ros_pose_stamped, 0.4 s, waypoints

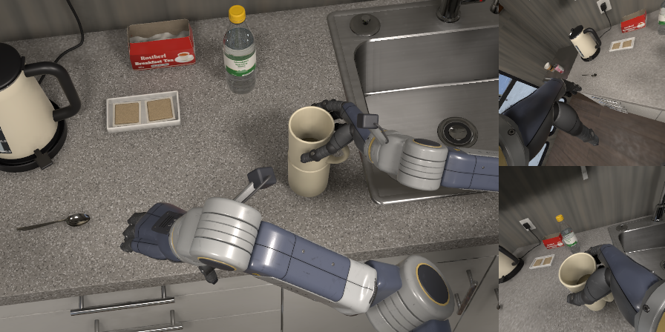R 601 -231 158, 70 41 -59, 50 -86 -1, 82, tips 16 0 125, 21 97 125, 4 97 125, -13 95 122, -27 89 109. L 580 122 294, 0 0 -100, -100 0 0, 96, tips 15 12 123, 21 -106 124, 4 -106 125, -13 -107 122, -28 -104 102. Camera 198 399 1212, 36 -41 -84, -79 -62 -3
right_pose: {position: {x: 0.6009, y: -0.2310, z: 0.1576}, orientation: {x: -0.860, y: -0.230, z: -0.438, w: 0.122}}
right_gripper: {position: 0.0817}
right_thumb: {thumb_x: 0.0160, thumb_y: 0.0002, thumb_z: 0.1246}
right_index: {index_x: 0.0213, index_y: 0.0969, index_z: 0.1252}
right_middle: {middle_x: 0.0041, middle_y: 0.0969, middle_z: 0.1254}
right_ring: {ring_x: -0.0126, ring_y: 0.0950, ring_z: 0.1216}
right_little: {little_x: -0.0270, little_y: 0.0887, little_z: 0.1093}
left_pose: {position: {x: 0.5798, y: 0.1225, z: 0.2937}, orientation: {x: 0.707, y: -0.707, z: -0.002, w: 0.000}}
left_gripper: {position: 0.0960}
left_thumb: {thumb_x: 0.0151, thumb_y: 0.0120, thumb_z: 0.1231}
left_index: {index_x: 0.0211, index_y: -0.1056, index_z: 0.1242}
left_middle: {middle_x: 0.0040, middle_y: -0.1062, middle_z: 0.1253}
left_ring: {ring_x: -0.0125, ring_y: -0.1069, ring_z: 0.1215}
left_little: {little_x: -0.0281, little_y: -0.1044, little_z: 0.1022}

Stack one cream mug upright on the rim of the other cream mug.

right_pose: {position: {x: 0.5835, y: -0.2415, z: 0.1697}, orientation: {x: -0.860, y: -0.230, z: -0.438, w: 0.122}}
right_gripper: {position: 0.0960}
right_thumb: {thumb_x: 0.0150, thumb_y: -0.0127, thumb_z: 0.1226}
right_index: {index_x: 0.0213, index_y: 0.1052, index_z: 0.1242}
right_middle: {middle_x: 0.0041, middle_y: 0.1060, middle_z: 0.1253}
right_ring: {ring_x: -0.0126, ring_y: 0.1068, ring_z: 0.1217}
right_little: {little_x: -0.0280, little_y: 0.1046, little_z: 0.1026}
left_pose: {position: {x: 0.5799, y: 0.1226, z: 0.2938}, orientation: {x: 0.707, y: -0.707, z: -0.001, w: 0.000}}
